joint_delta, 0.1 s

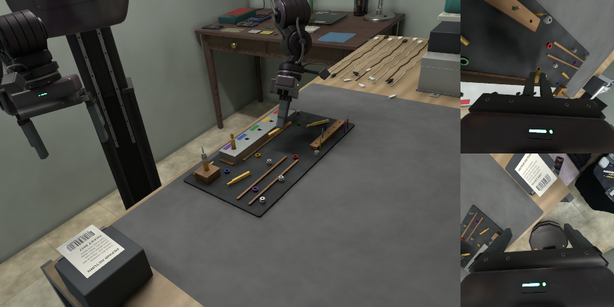R joints 10 -4 -24 113 2 -114 32, 460 -53 221, 16 7 -99, -16 -98 -10, 110. L joints 50 94 -97 100 -22 17 -31, 352 428 71, 31 -39 -86, 72 -50 49, 10. Torso joints 834. Base. Camera 1133 91 539, -82 20 -54, 31 94 -13

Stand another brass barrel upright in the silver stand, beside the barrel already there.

L483533486569565434432490 B500500500
